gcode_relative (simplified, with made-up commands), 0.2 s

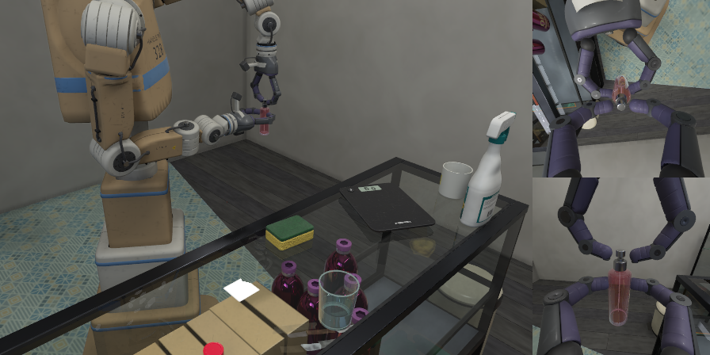R 403 70 142, 81 59 -1, 59 -81 0, 23, tips 0 -22 130, 0 17 130. L 397 68 172, 0 0 -100, -47 88 0, 21, tips 0 19 130, 0 -18 131. Camera 170 -1243 585, 16 88 -45, 99 -17 2

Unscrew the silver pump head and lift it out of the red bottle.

T1 G91 G1 X0.0 Y0.0 Z0.0 A0.0 B0.0 C0.0 S8.3
T2 G91 G1 X0.2 Y-0.7 Z-1.3 A0.0 B0.0 C-11.7 S20.4
